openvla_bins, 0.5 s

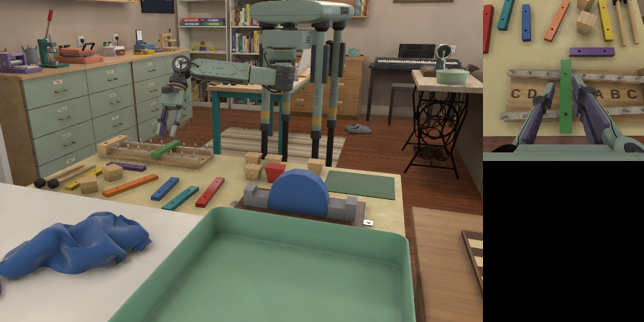R -258 -101 1382, -18 96 -21, -94 -11 32, 31. Base. Camera 471, 0 -94 -34

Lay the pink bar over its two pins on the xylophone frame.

192 113 94 127 73 109 73 128 128 128
